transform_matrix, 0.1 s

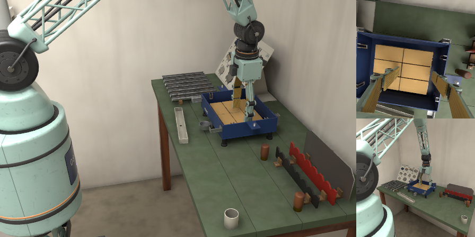R 794 238 104, 0 4 -100, 6 -100 -4, 115. Base. Camera 337 -987 795, 13 86 -49, 99 -17 -3
matrix: 0.998 0.057 -0.002 0.794 0.057 -0.998 0.042 0.238 0.000 -0.042 -0.999 0.104; gripper: 0.115
base: 0.000 0.000 0.000

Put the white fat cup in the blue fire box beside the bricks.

matrix: 0.998 0.057 -0.003 0.793 0.057 -0.998 0.042 0.238 0.000 -0.042 -0.999 0.109
